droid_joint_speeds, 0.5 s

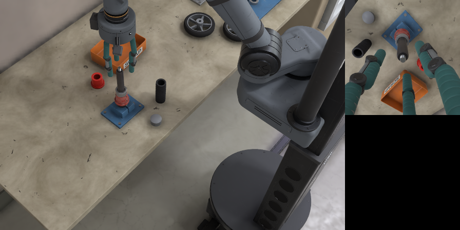R joints -68 38 29 92 -18 69 12, 456 343 1011, 0 1 -100, 4 100 1, 58. Torso joints 783. Base. Camera -220 959 2064, 35 -46 -82, -76 -65 4

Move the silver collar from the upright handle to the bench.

[-0.17, 0.20, 0.41, 0.12, 0.17, -0.62, 0.19, 0.55, 0.000, 0.000, 0.000, 0.000]
